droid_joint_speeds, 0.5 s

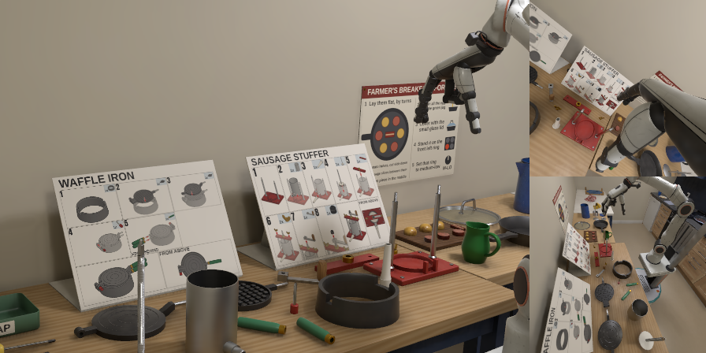R joints 35 -9 86 -4 86 -61, 502 -195 400, 0 0 -100, 100 0 0, 136, tips 21 -16 175, 33 148 177, 9 149 178, -14 56 100, -31 55 88. Torso joints 445. Base. Camera -680 1251 691, 77 -59 -24, -60 -80 4

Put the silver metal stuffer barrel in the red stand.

[-0.13, -0.11, 0.14, -0.01, -0.07, 0.09, 0.06, 0.001, 0.017, 0.003, 0.001, -0.016, 0.002, 0.000, -0.016, 0.000, 0.000, 0.003, -0.012, 0.002, -0.001, -0.005, 0.000, 0.000, 0.000, 0.000]
